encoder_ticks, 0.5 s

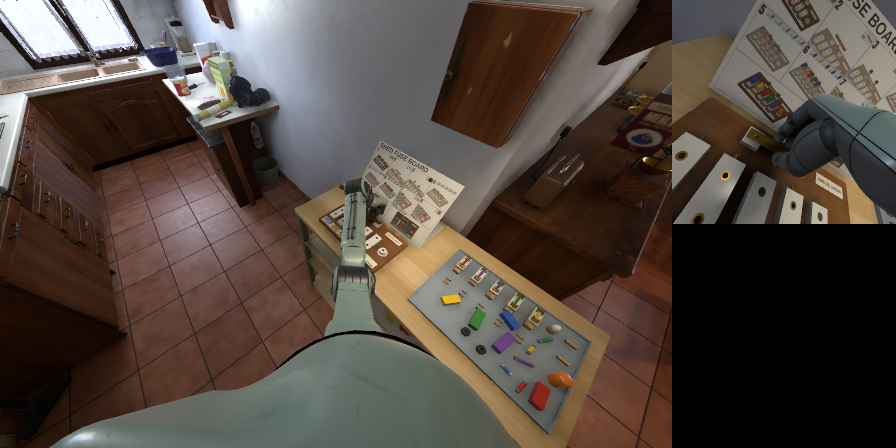R joints -13 40 63 -27 -77 47, 804 95 871, 0 0 -100, 83 -56 0, 13, tips 20 39 149, 31 71 151, 8 71 149, -14 51 67. Torso joints 638. Base. Camera 103 25 1614, 62 21 -76, 32 -95 0
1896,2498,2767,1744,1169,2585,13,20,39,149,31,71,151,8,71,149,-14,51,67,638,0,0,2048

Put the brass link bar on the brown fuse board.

1895,2498,2756,1743,1179,2591,0,21,52,145,30,64,149,7,66,147,-14,51,68,637,0,0,2048
